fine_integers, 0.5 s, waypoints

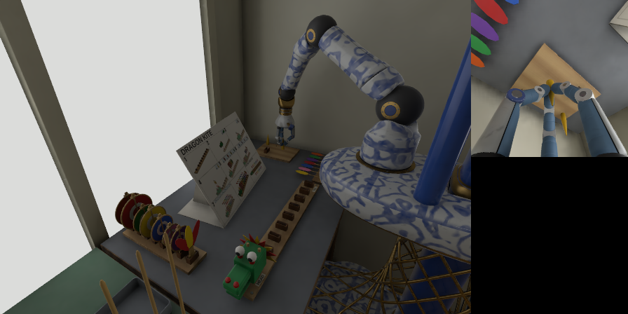R 517 -201 81, 1 -1 -100, 96 29 1, 4, tips 0 -8 145, 10 6 146, -10 5 145. Base. Camera -22 799 592, 58 -67 -46, -77 -63 -4
51748,-20105,8138,18570,25141,26,421,0,-756,14516,1010,600,14589,-984,492,14518,0,0,0

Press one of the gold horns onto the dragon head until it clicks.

47218,-8295,10138,18628,25212,-124,4228,0,2243,12116,-2811,-1603,10488,2816,-1508,10618,3,0,-1
